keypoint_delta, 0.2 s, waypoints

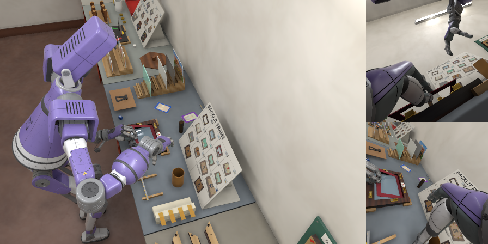R -47 1205 923, 4 100 8, 45 -9 89, 96, tips 15 -12 123, 21 106 124, 4 106 125, -13 107 122. L -194 1339 1121, 92 39 -1, -39 92 -2, 0, tips 16 -39 124, 22 -52 126, 4 -51 125, -12 -49 121. Base. Camera 1388, 3 73 68, 100 -4 0

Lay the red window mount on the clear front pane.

R500500500501500500502500500t500500500i500500500r500500500 L502498501496508499498509499t499487495i499509497m500501499r500502499 B500500500
